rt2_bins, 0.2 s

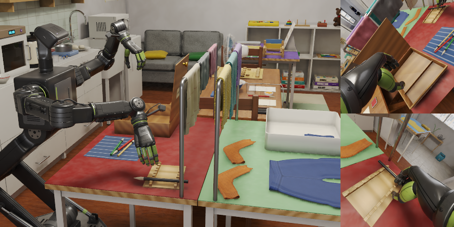R 607 -279 858, 20 7 -98, 40 -92 2, 28, tips 15 26 124, 21 69 125, 4 68 125, -12 69 122, -28 71 109. L 337 332 1096, 1 1 -100, -94 34 0, 50, tips 15 -14 124, 21 -79 126, 4 -80 126, -12 -80 122, -28 -81 109. Base. Camera 1015 -1747 1527, -22 93 -30, 97 22 -1

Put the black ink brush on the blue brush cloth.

0 145 107 123 131 127 106 181 128 128 128 128 128 128 128 128 128 128 128 128 128 128 128 128 128 128 128 128 128 121 128 128 128 128 128 128 128 128 128 128 128 128 128 128 128 128 128 128
